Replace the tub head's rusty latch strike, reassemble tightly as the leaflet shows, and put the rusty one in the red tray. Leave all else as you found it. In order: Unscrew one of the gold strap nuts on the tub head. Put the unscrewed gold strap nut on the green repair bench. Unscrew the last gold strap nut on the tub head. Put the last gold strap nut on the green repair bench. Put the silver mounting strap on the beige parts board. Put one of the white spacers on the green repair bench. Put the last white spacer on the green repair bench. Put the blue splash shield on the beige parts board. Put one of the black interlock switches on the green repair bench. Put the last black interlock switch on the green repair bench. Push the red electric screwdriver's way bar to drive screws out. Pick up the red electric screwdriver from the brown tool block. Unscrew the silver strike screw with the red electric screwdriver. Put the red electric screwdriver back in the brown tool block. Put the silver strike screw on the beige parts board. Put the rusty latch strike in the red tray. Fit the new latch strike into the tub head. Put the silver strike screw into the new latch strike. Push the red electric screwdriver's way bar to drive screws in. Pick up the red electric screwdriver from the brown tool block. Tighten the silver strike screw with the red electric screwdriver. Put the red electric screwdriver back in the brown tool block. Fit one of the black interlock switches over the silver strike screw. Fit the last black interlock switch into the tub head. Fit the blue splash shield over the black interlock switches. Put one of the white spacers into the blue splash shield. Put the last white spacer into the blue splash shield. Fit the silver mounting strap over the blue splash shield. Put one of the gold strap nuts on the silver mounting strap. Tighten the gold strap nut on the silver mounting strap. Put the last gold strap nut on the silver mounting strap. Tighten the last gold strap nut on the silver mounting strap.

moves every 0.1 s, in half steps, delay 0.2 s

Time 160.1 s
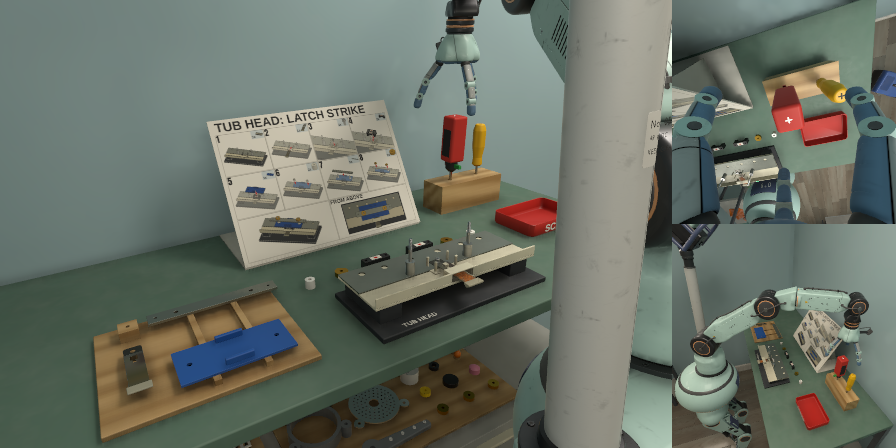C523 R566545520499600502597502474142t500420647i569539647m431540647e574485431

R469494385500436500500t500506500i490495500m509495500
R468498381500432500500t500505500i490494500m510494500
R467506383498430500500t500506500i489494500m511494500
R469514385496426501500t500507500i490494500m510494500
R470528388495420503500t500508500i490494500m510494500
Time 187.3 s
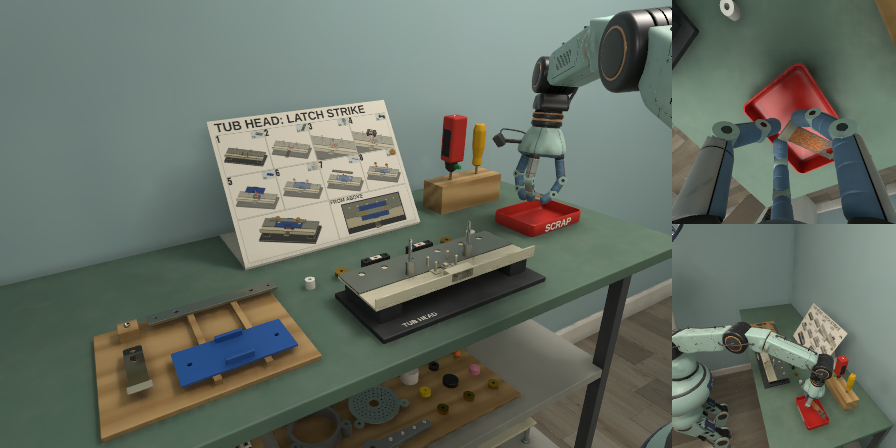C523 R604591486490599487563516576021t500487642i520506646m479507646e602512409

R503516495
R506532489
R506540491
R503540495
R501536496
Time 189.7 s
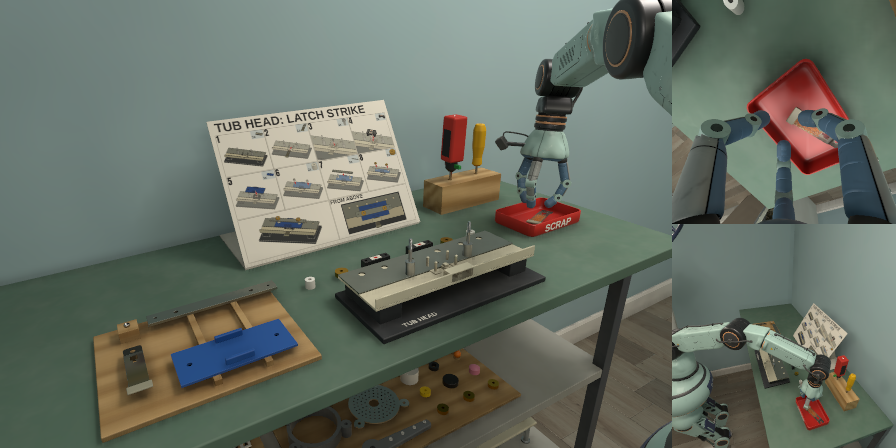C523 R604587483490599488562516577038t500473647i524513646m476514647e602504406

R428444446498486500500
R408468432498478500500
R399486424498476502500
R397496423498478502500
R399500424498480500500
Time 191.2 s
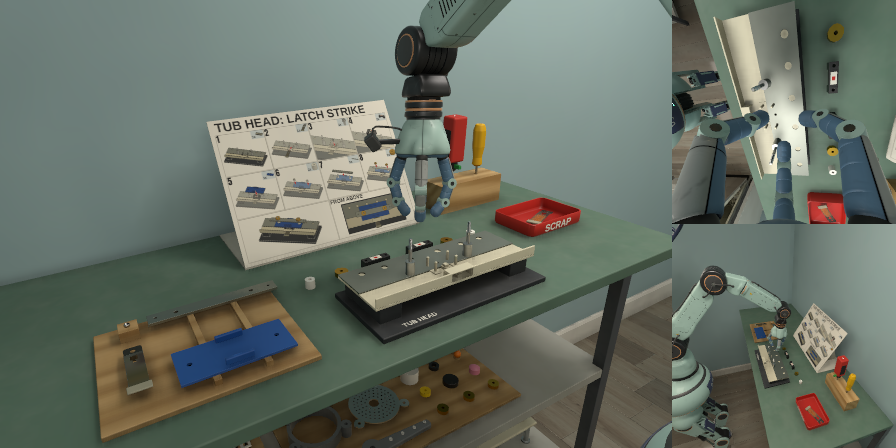C523 R530574428498599483515517597040t500472647i524514646m475514647e568467373

R397500423498478502500
R399500426498478500500
R399500426498480500500
R396500423498480502500
R397500423498480502500
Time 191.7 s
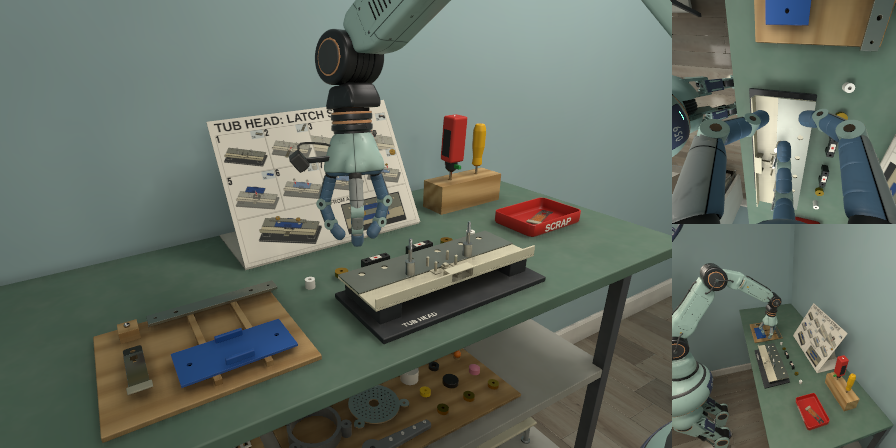C523 R502574407502598482495518598040t500472647i524514646m475514647e556468365

R399500424500480502500
R396500423500478502500
R397500423498478502500
R397500423498480502500
R397500425498480502500
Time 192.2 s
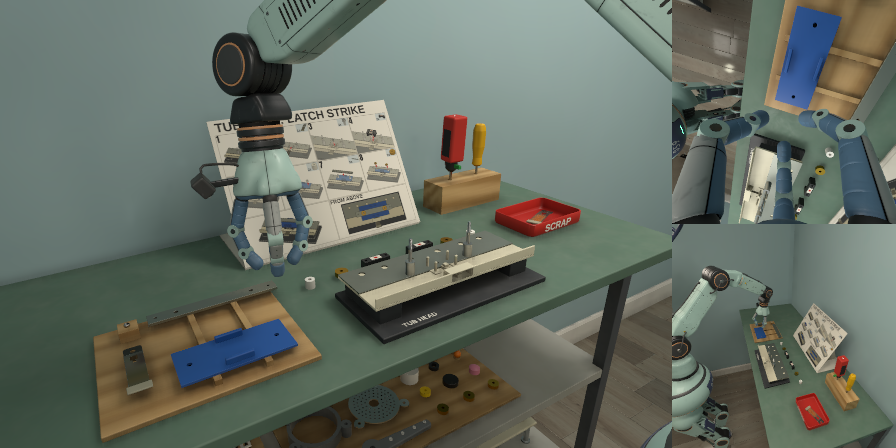C523 R473574386505598482476519595040t500472647i524514646m475514647e541474358

R397502425498480502500
R399508426500478502500
R405518429500478500500
R426544444500484500500
R450566463500492502500
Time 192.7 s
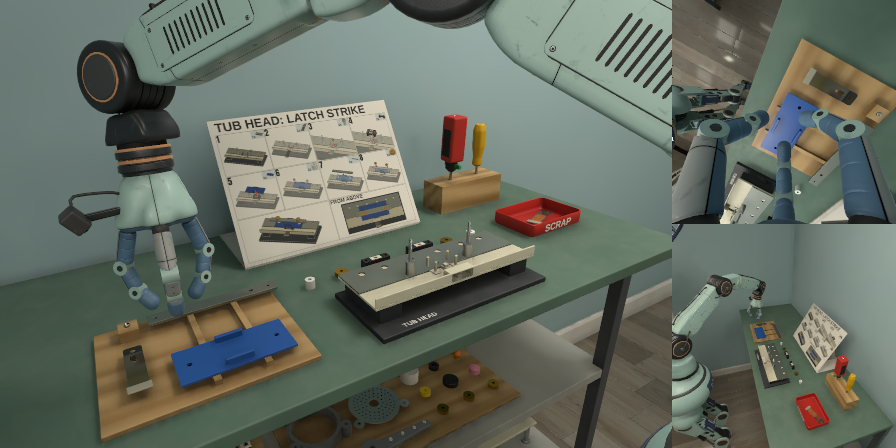C523 R446575365509598483457519588040t500472647i524514646m475514647e522489350

R477566485
R493554496
R498532500
R500510500
hold
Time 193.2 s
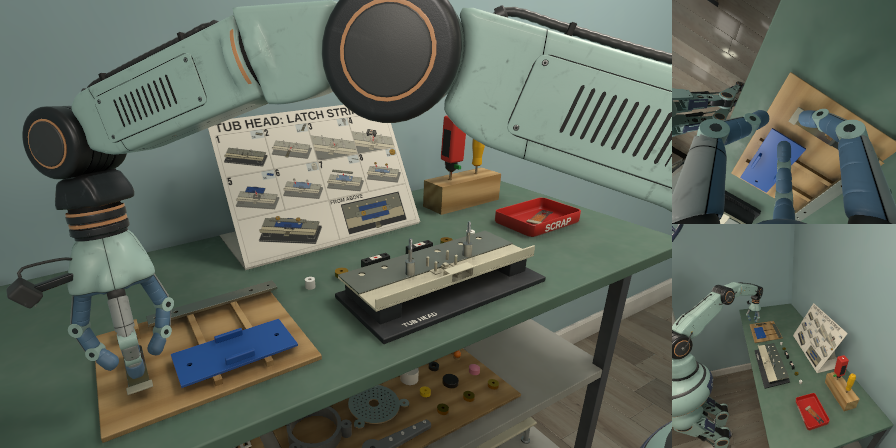C523 R437590358510598483452520586040t500472647i524514646m475514647e512506346

hold
R500516502
R498532502498502500500
R498542500
R498542500
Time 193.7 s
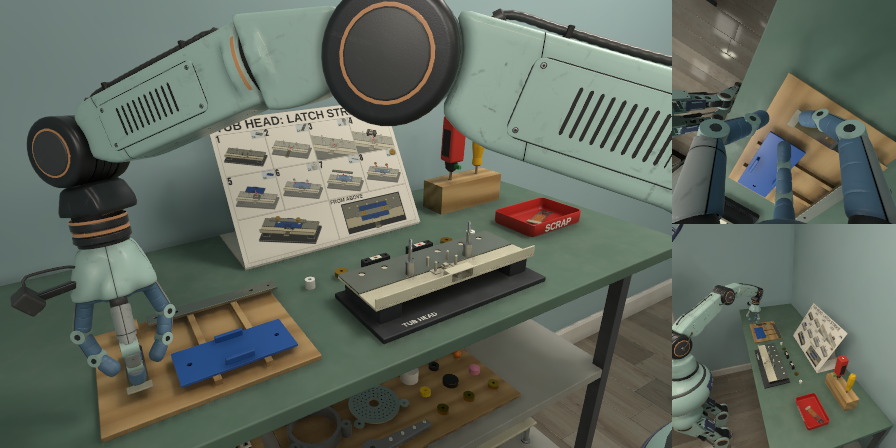C523 R437592359510598483452520586040t500472647i524514646m475514647e512507346

R500534500
R500522502
R500512500
R500504500
hold
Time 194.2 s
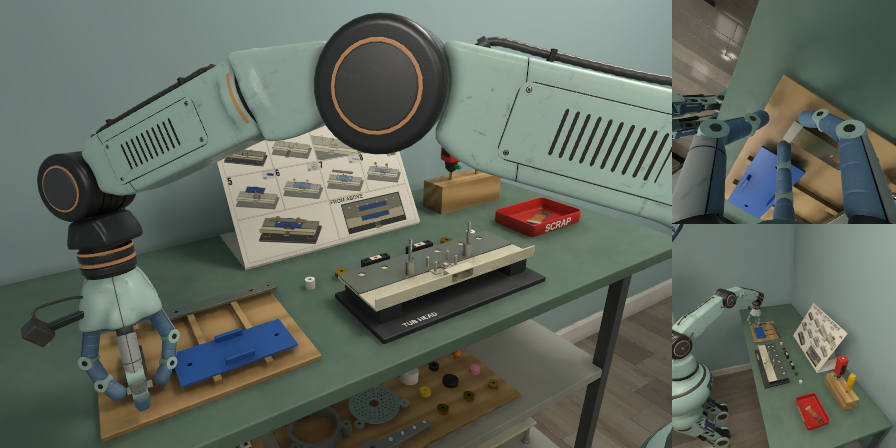C523 R436601359510598482453520586040t500472647i524514646m475514647e510512347

Rt500505500i496497500m505497500
Rt500504499i497498499m504497499
Rt500504500i497498500m504498500
Rt500503499i496498499m504498499
Rt500506498i492495497m509496497
Rt500509496i487493494m513493494
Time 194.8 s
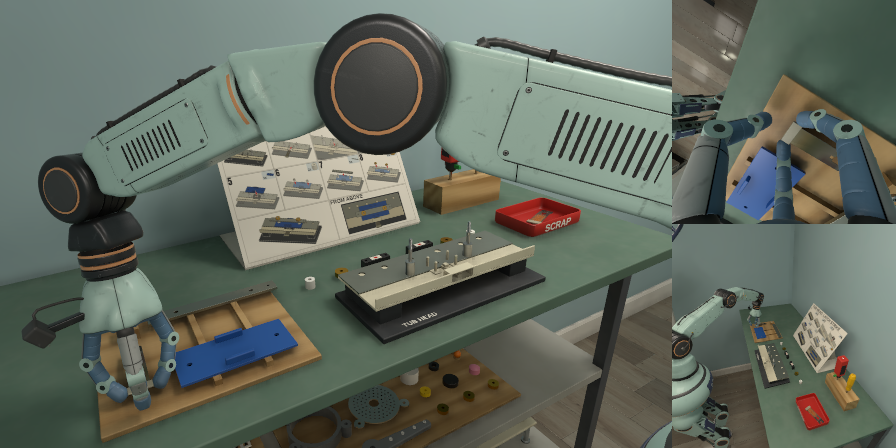C523 R436601359510598482453520586034t500476646i522512646m478512647e510513347

Rt500507497
Rt500495502i499503501m501502501
Rt500493503m501504501
R500500502t500497502i495501500m505501499
Rt500505499i490496496m511496496
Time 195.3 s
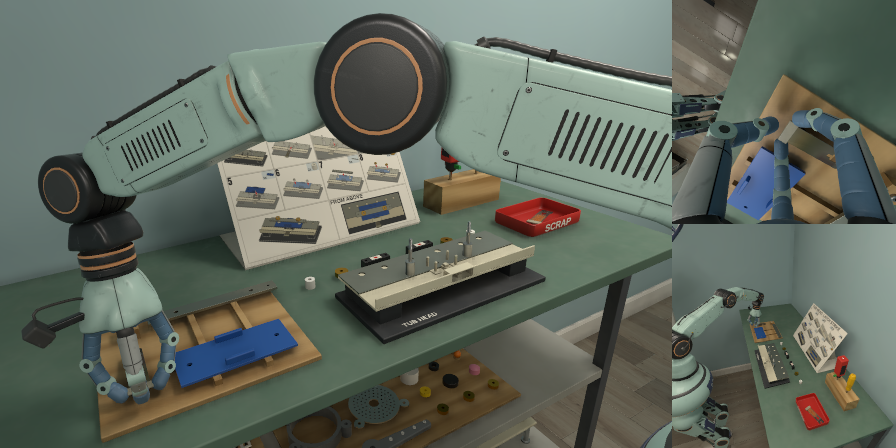C523 R436601359510598482453520586025t500484644i521508645m479508646e510513347

R499502504t500510496i486493493m514493493
hold
R497502504t500504498
Ri487497495m513497495
R500500502
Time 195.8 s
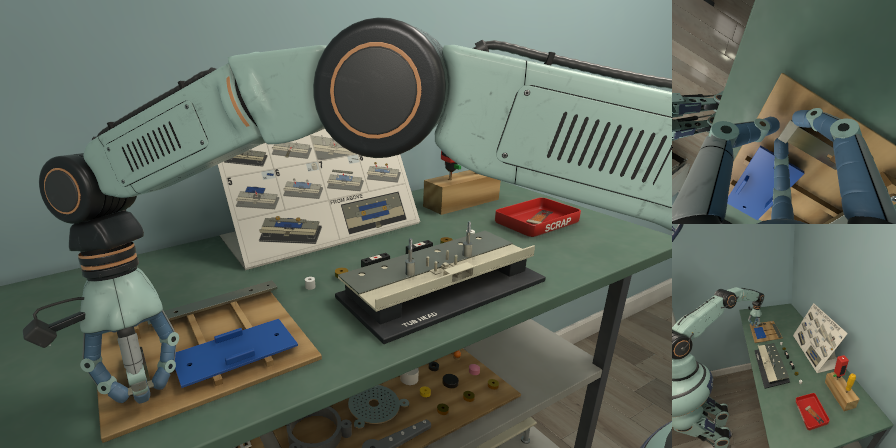C523 R436601359510598482453520586022t500487643i521507645m480507645e510513347

hold
hold
hold
R500486498513502507500
R500474498524502513500
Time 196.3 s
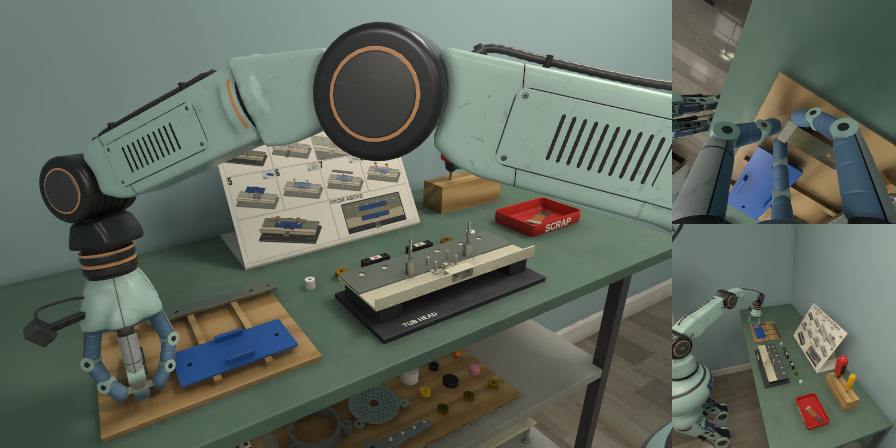C523 R436601360510598482453520586021t500488642i521506645m480506645e510514348

R503464495524500513500
R505462497518500510500
R508446502513500507500
R518434504
R547438510
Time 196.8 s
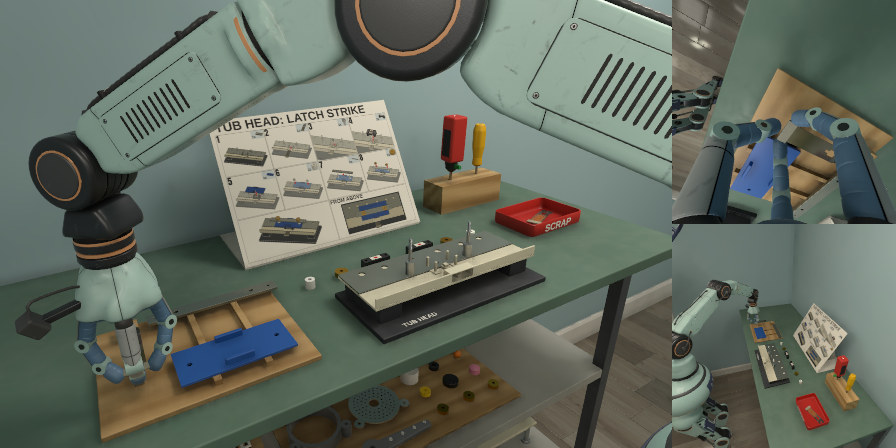C523 R437592360500600500453500588021t500488642i521506645m480506645e516496342

R578454516
R600474521
R609492525502500498500
R612500523
R614500524
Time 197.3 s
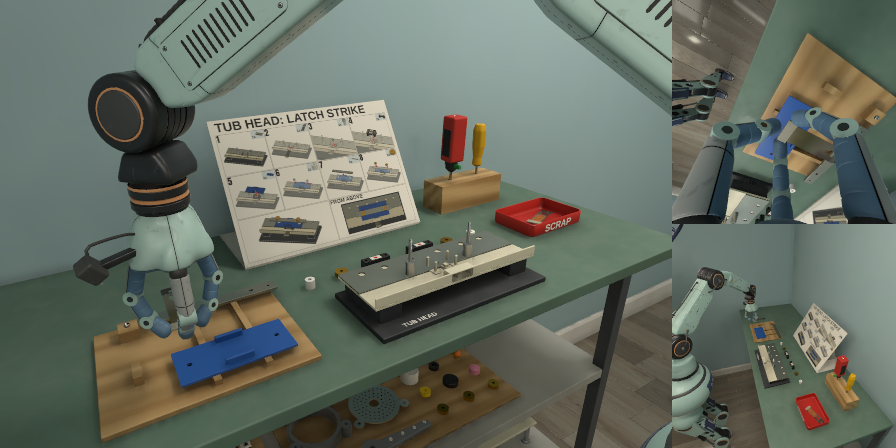C523 R455581364499600501453499588021t500488642i521506645m480506645e528479343

R614500524500500500500
R614500524502500500500
R614500524
R612500523
R611500525502500498500
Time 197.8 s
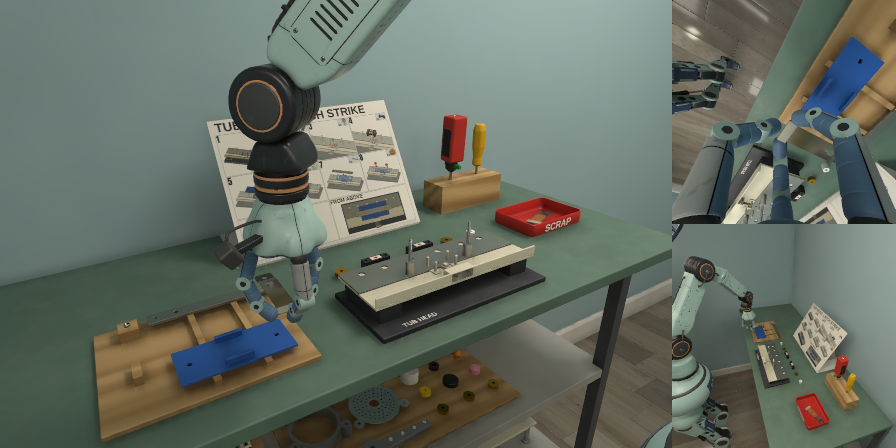C523 R486581370498600502453497588021t500488642i521506645m480506645e547463345

R613502526
R614502524
R612500523
R612500523502500498500
R612500523
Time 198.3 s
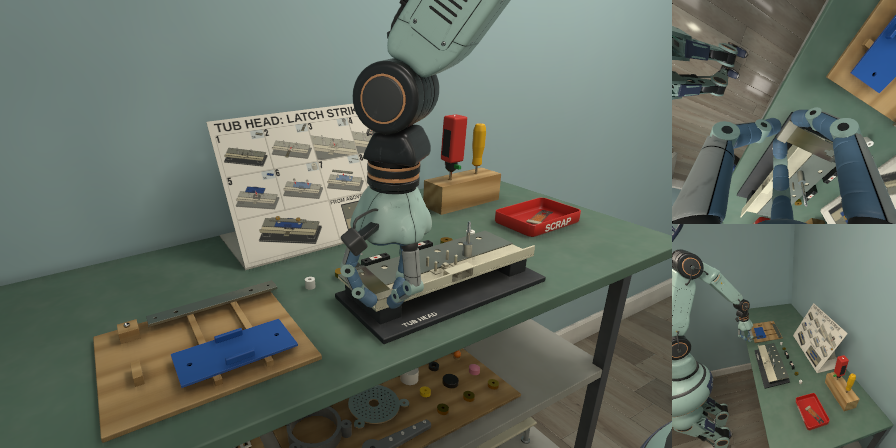C523 R516581377497600503452496588021t500488642i521506645m480506645e565454344

R611500525502498498500
R611500525
R607506524502500498500
R597516522
R572536517502500498500
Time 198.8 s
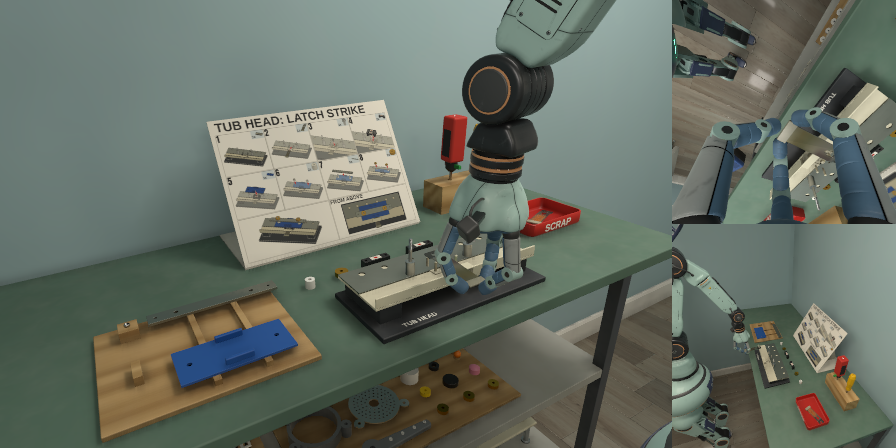C523 R547581383497600504452495587021t500488642i521506645m480506645e581449340

R543552511
R519556508
R505548503
R502528500
hold
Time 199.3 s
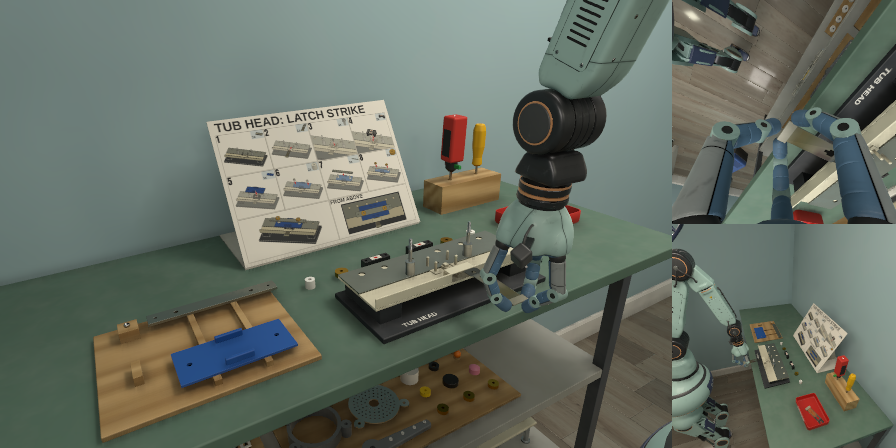C523 R561593386497600505452494587021t500488642i521506645m480506645e581451348

R500500500
hold
hold
hold
R496502509502500502500
R490504518504498503500
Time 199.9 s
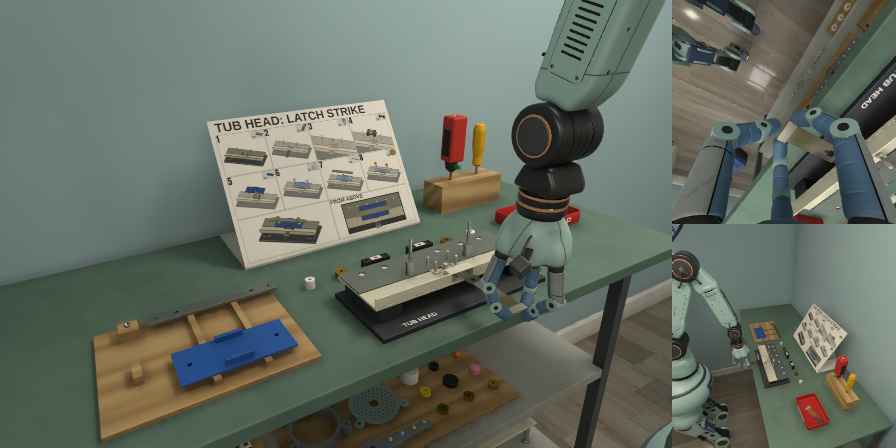C523 R561595386497600505452494587021t500488642i521506645m480506645e579452351

R487504522505498503500
R487504522507498506500
R487504524509498506500
R486506526509500504500
R487506524509500504500
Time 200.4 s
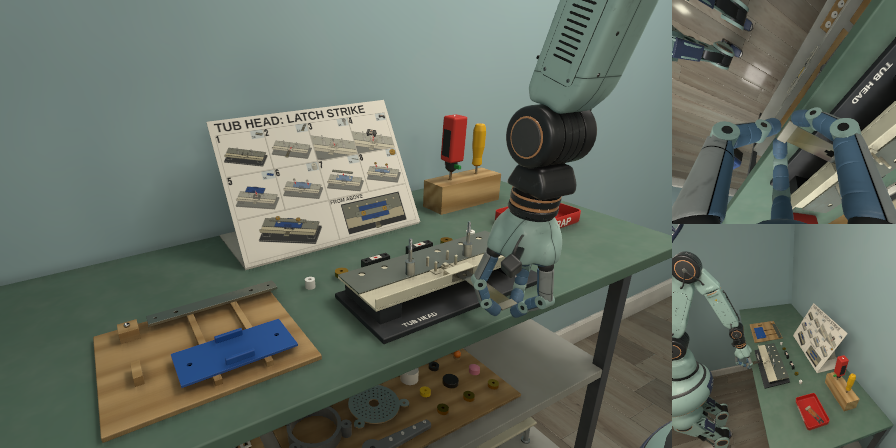C523 R558596391494599509451489586021t500488642i521506645m480506645e578453354

R487506524509500506500
R487502524
R487498524504500501500
R485496523
R487494522
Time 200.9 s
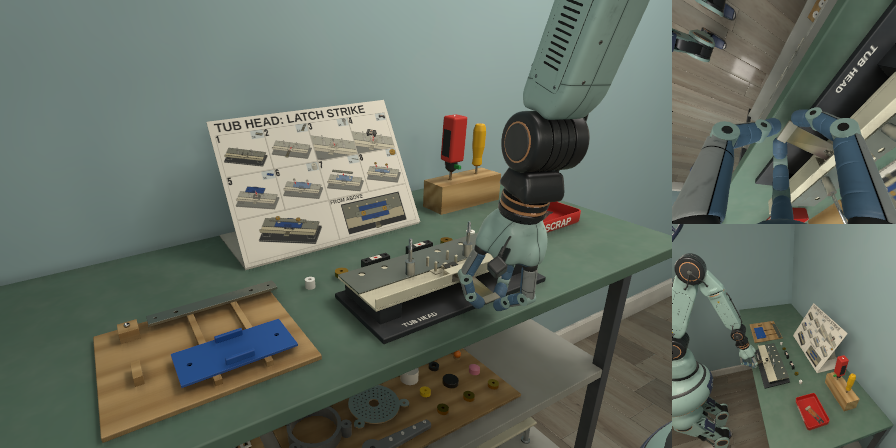C523 R554597398490598516451481585021t500488642i521506645m480506645e576455357

R493496515
hold
hold
hold
R494496507494500499500
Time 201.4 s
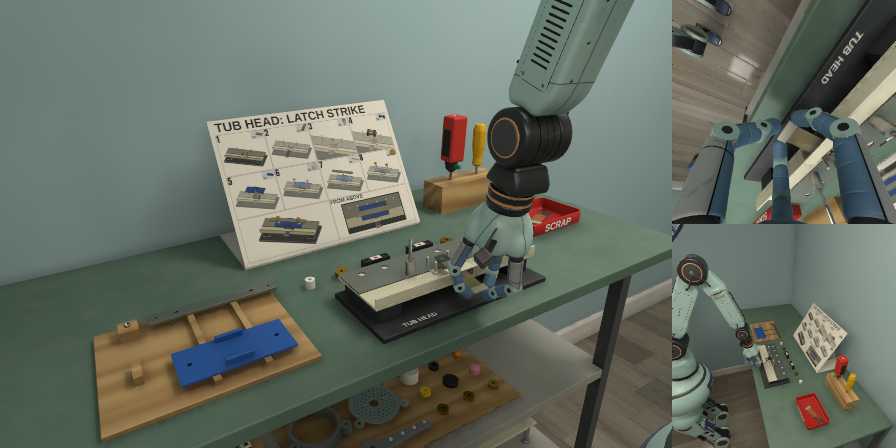C523 R552597402490598517451480585021t500488642i521506645m480506645e575456358

R490494516488502498500
R491492514485502493500
R494492509482500490500
R497492505478500489500
R499494504476500487500
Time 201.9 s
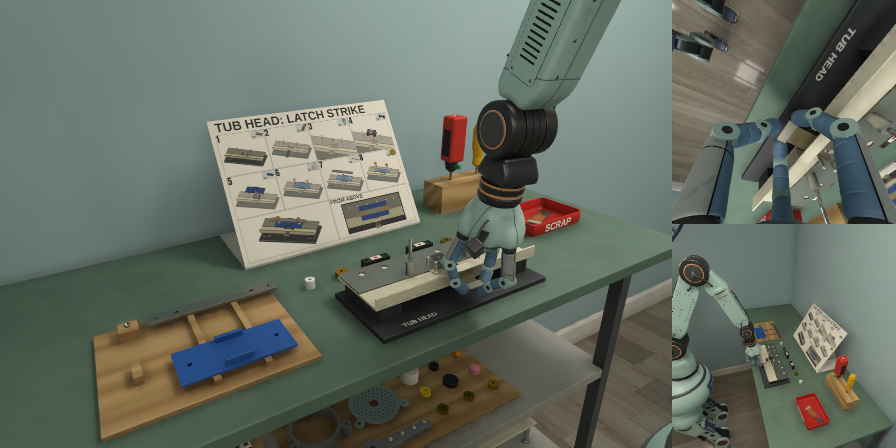C523 R551595404493599510452488587021t500488642i521506645m480506645e575457360

R498496502478500487500
R498498502480500488500
R500500502485500493500
hold
hold
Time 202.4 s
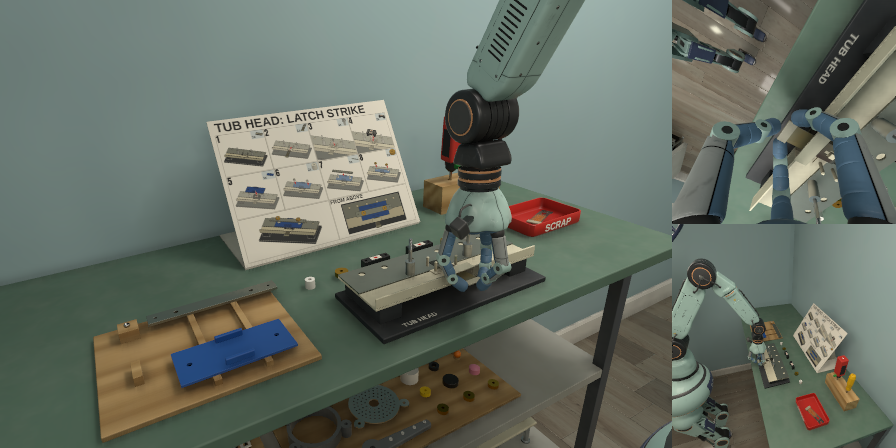C523 R550594404504599490452511587021t500488642i521506645m480506645e572461365

hold
hold
R500500498
R501500496t500498501i490500497m510500497
R501500494t500496502i492501498m508501498
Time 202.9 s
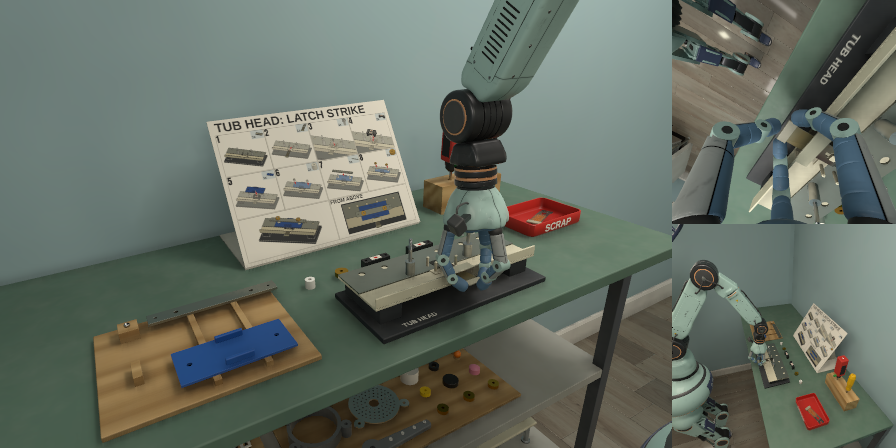C523 R550594405505599487452514586021t500488642i521506645m480506645e571462366

R503500495t500495502i494500498m506500498
Rt500494502i495501499m504501499
R503500496t500491502i500503500m500504500
Rt500490502i503505501m497505501
Rm497505501
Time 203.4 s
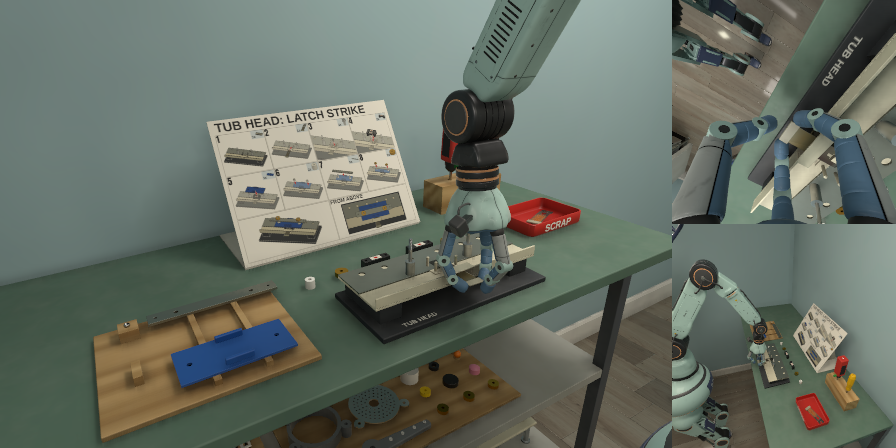C523 R551594404505599487452514586027t500482645i521509646m479509646e572461366

Ri503503500
Rt500498500i501501500
Rm499500500
hold
R500498500
R500484500
R500466498
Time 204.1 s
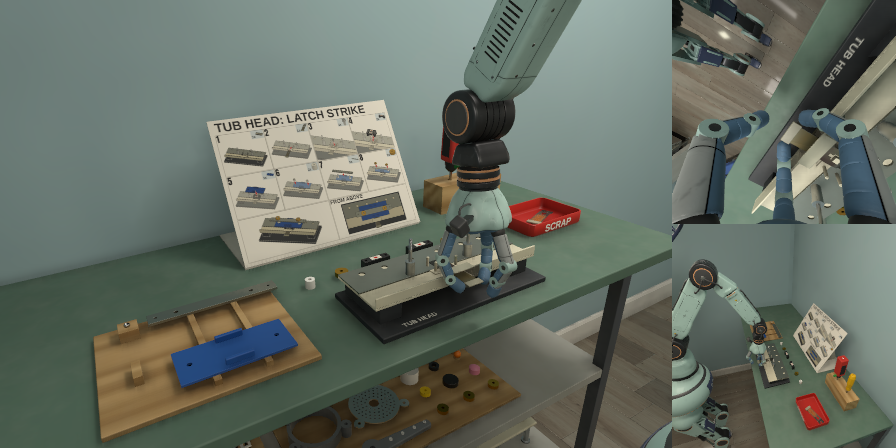C523 R551594403505599487452514586040t500472646i524514646m476514647e572461366

R501450496506500501500
R504440493510500502500
R507430487511500504500
R509426486513500505500
R509440488511500504500
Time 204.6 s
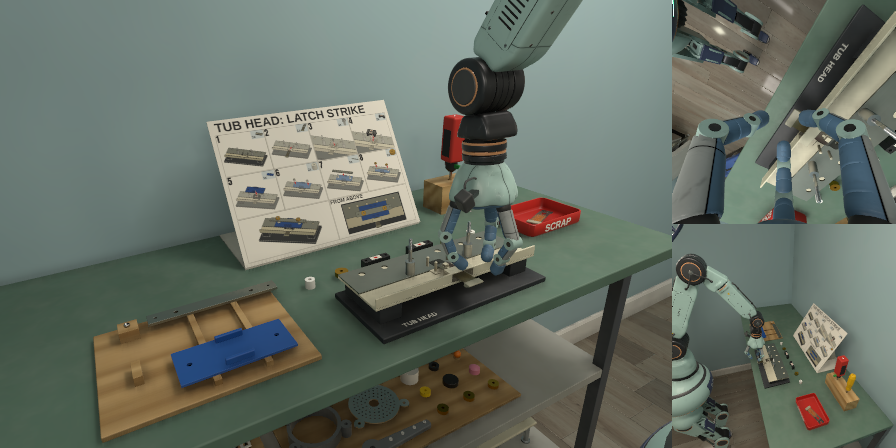C523 R551582402504600492452509587040t500472646i524514646m475514647e576455357

R504460493507500504500
R501480496
R500494500502500500500
hold
hold
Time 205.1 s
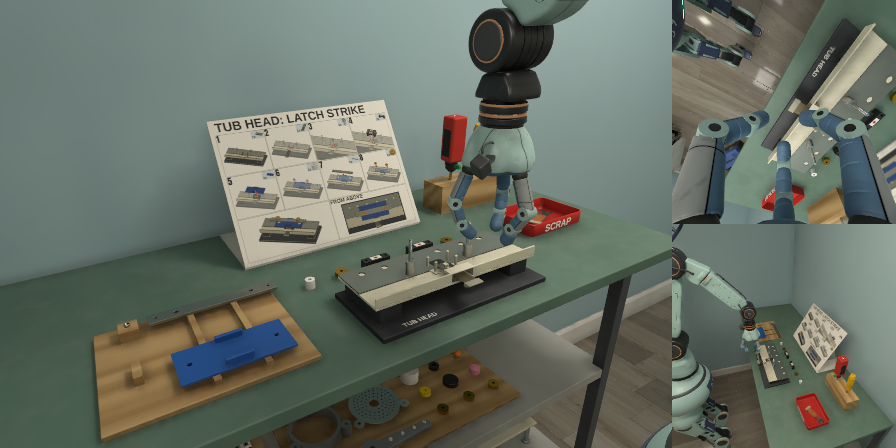C523 R553570400500600500451500587040t500472646i524514646m475514647e583449343

hold
Rt500492503i507504503m494504502
Rt500475505i522513505m479513504
Rt500461503i537521502m463521502
Rt500457498i539523498m461523498
Ri528516495m472516495
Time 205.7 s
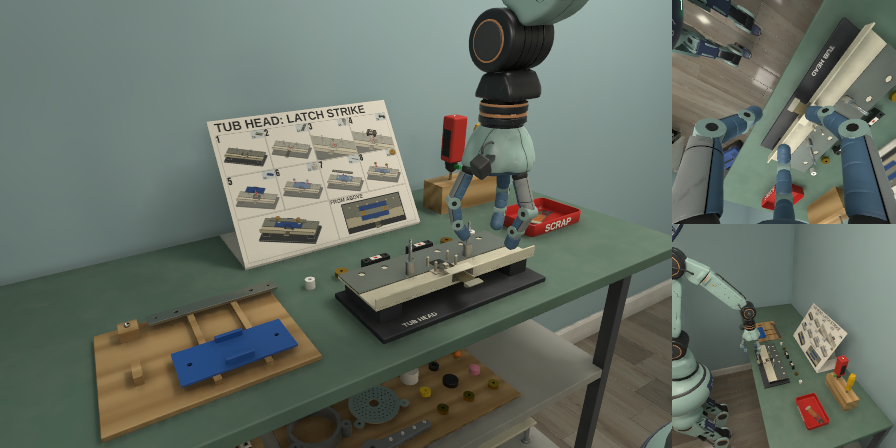C523 R553570400500600501451500587069t500457651i537521651m464521650e583449343

Rt500483496
hold
hold
hold
B502500500
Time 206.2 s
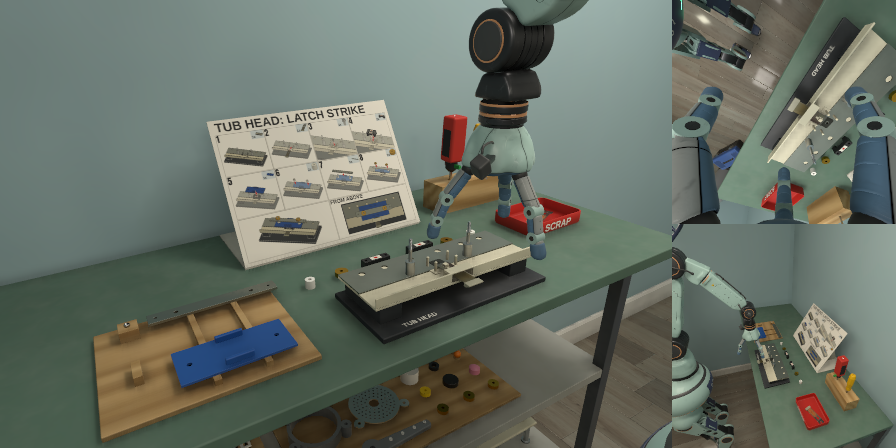C523 R553570400500600501451500587142t500418647i571541647m430541647e583449343

B511498500
B525495500
B539493500
B550491500
B555490499
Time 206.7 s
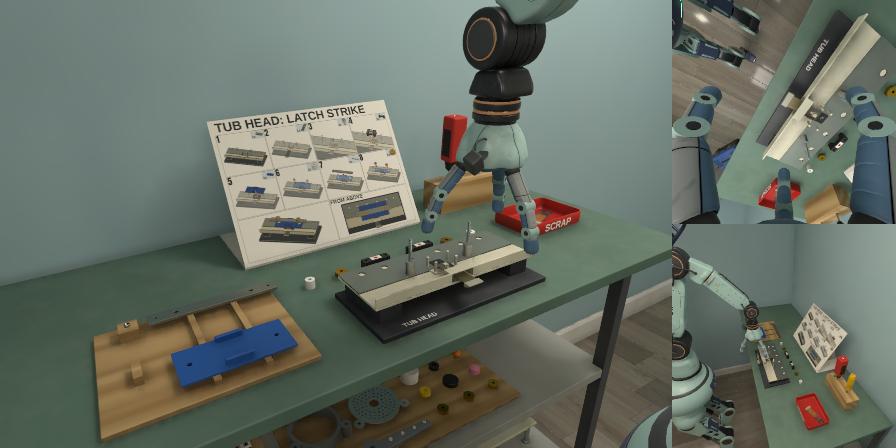C523 R551570406500600501451499587142t500417647i571541647m429541646e582449347

B555490499
B549491500
B539493500
B525496500
B510498500
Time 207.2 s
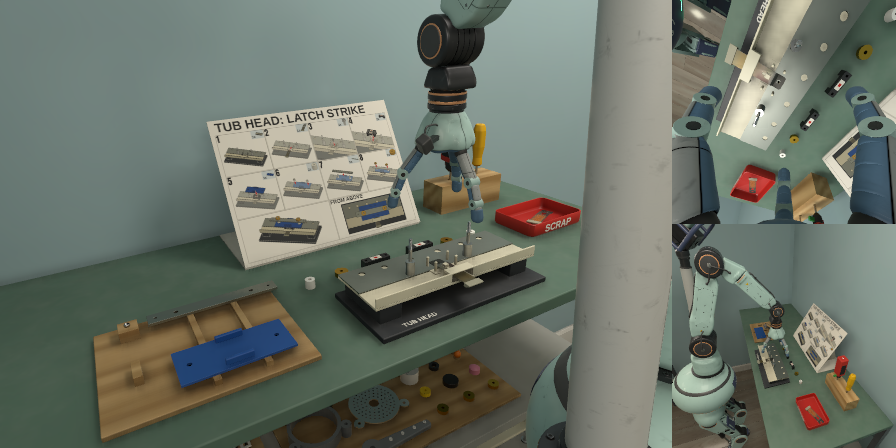C523 R541570435500600500452500587142t500418647i571541647m429541646e573449374

hold
hold
hold
hold
hold
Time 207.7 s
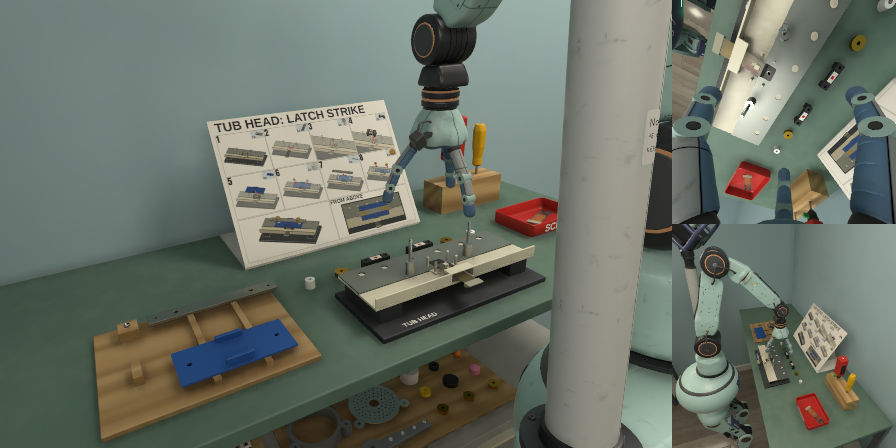C523 R540570438500600501452499587142t500418647i571541647m429541646e570449381

hold
hold
R483492492t500512500i490494500m511494500
R460486486
R430490475t500511500i490495500m510494500
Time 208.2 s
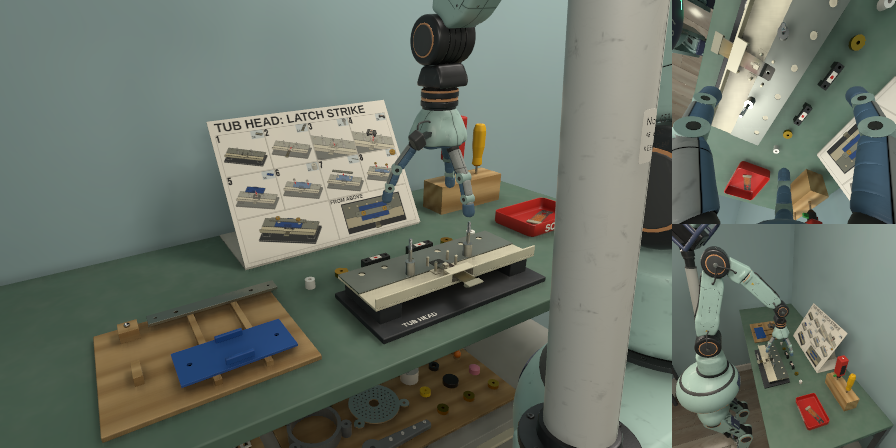C523 R540570439500600500452500588142t500418647i571541647m430541646e570449381

R405498464t500507500i491495500m510494500
R392502459t500506500i491495500m510494500
R388502458t500505500i491495500m510494500
R386502458t500506500i491495500m510494500
R386502458t500507500i491495500m510494500
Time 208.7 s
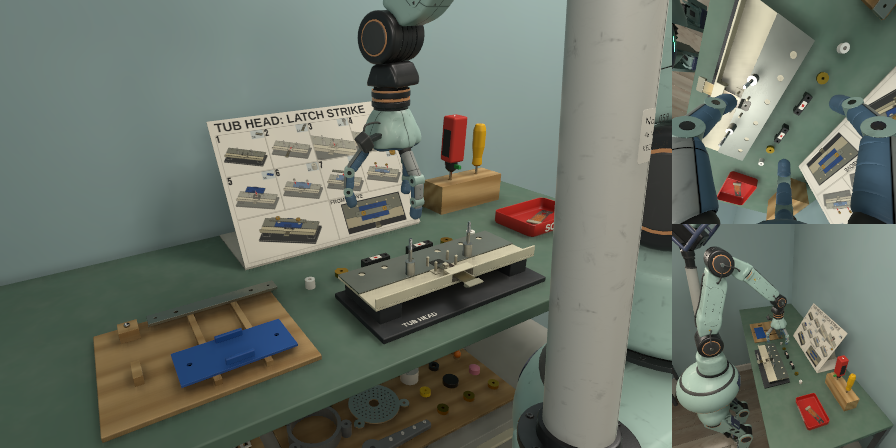C523 R517568430501600501452500588110t500435647i554531647m448530647e565450381

R386502458t500508500i491494500m510494500
R384502458t500509500i491494500m510494496
R386502458t500509500i490494496m510494492
R386502458498500502500t500509500i490494492m511494488
R384502458t500508499i490494488m510494489
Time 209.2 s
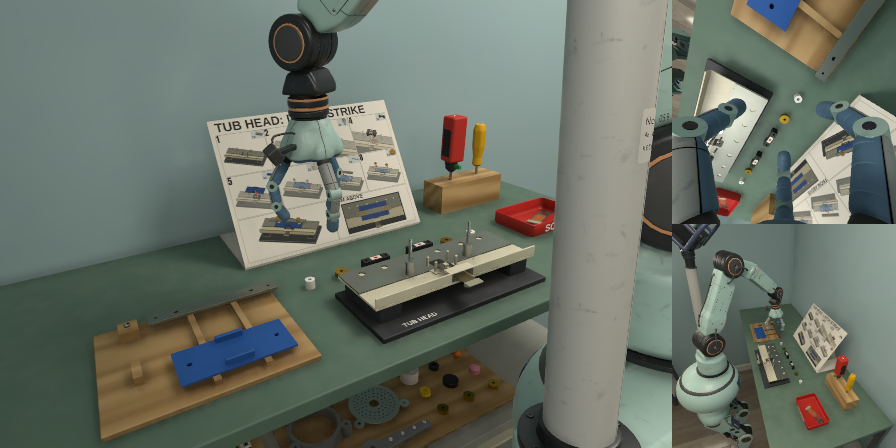C523 R486569419501600501452500588080t500446647i541523647m463521645e550455383

R386502458t500511493i490494489m510495493
R386502458t500512490i490495493m509495497
R386502458t500512488i490495497m511494499
R384504458t500512491i490495499m510494500
R384506458t500509495i490494500m504497500
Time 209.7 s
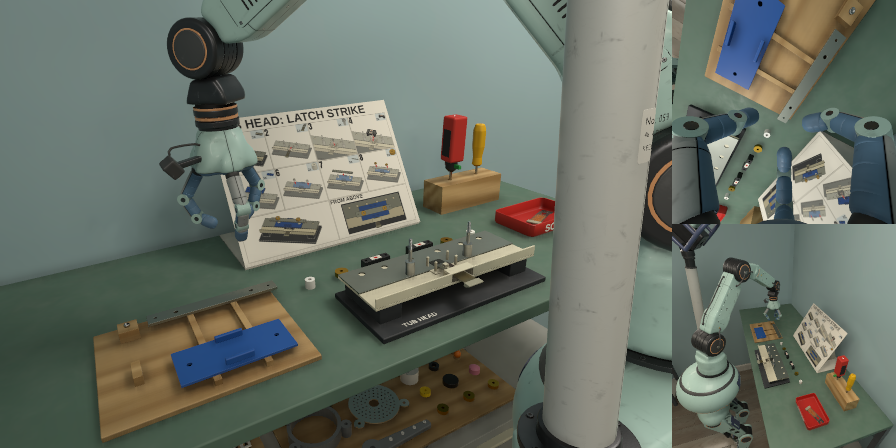C523 R455569407501600501452500588045t500463639i525514633m478513633e531465382

R388518458t500507498i495497500m504498500
R397532462t500505500i496497500m502499500
R416550470499500504500t500504500
R439564479t500506500i498499500
R460576486500500502500t500506500
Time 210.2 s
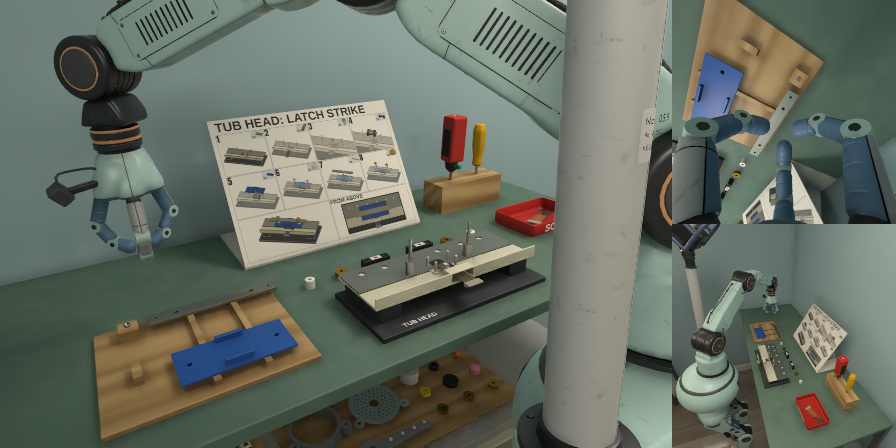C523 R426574396501600500452500588023t500475633i515509633m486508633e509485379

R477578493t500506500
R488568500t500505500
R496552501t500501500i498499499m502499499
R500528500i500500499m500499500
Rt500501500
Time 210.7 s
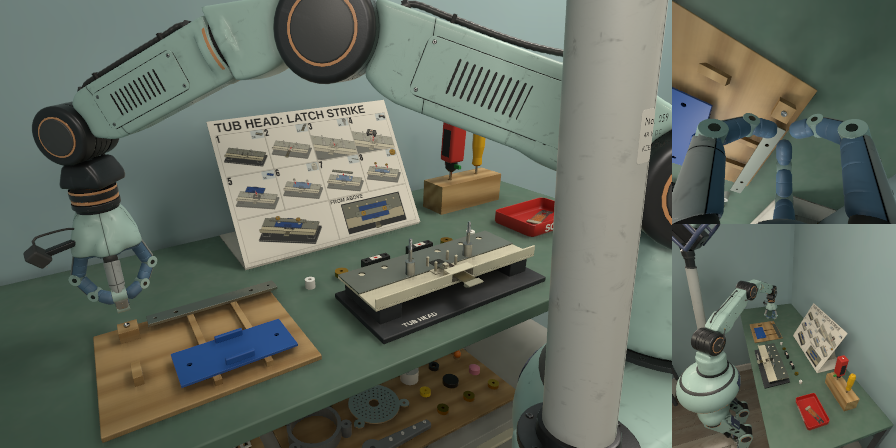C523 R418593393501600500452500588016t500484633i514508633m487508633e499502378

Ri501500500m499500500
hold
R500502502
hold
R500510500
R501524496
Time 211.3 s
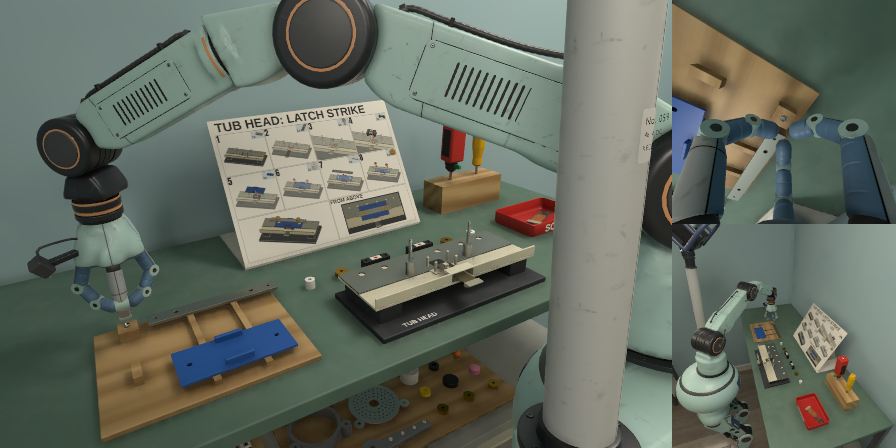C523 R418596393500600500452500588015t500485633i514507632m486507632e499503378

R501532496
R498528498
R500518500
R500508500
hold
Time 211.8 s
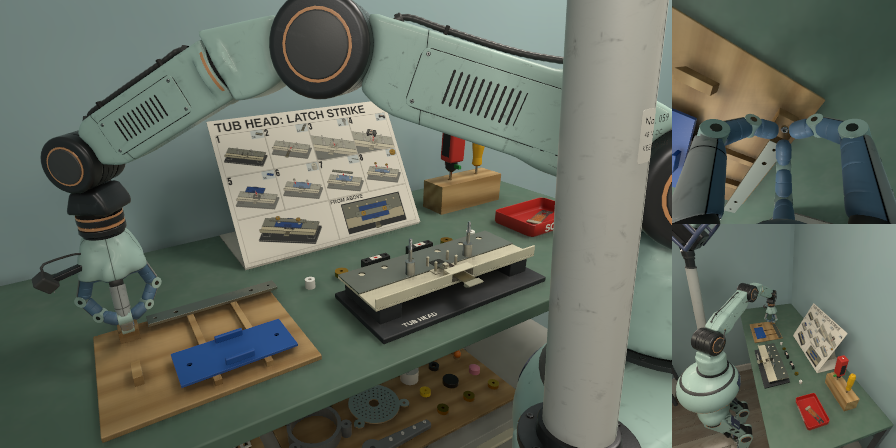C523 R418601393500600500452500588015t500485633i514507632m486507632e498506378

hold
Rt500505500i496498500m504498500
hold
Ri496498500m504498500
Rt500504500i496498500m504498500
Rt500504500i496498500m504498500
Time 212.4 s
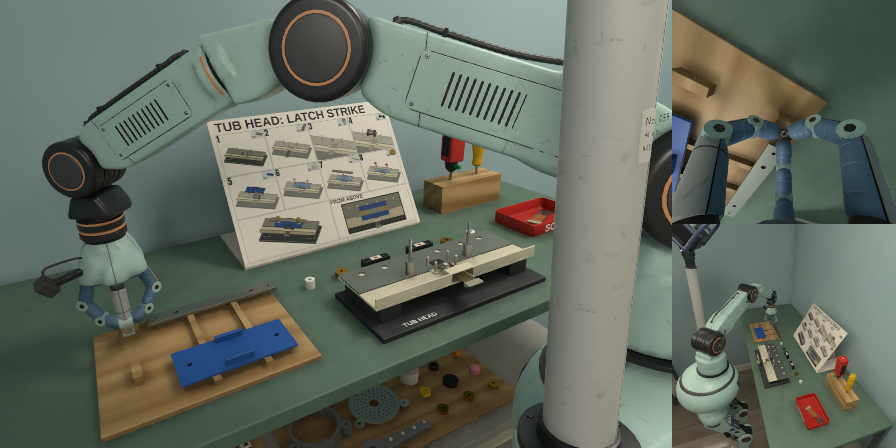C523 R418602393500600500452500588009t500488632i511506632m489506632e497507378

Rt500499500i500501500m504498500
Rt500501499i497498498m502499498
Rt500503497i495497496m504498496
hold
hold
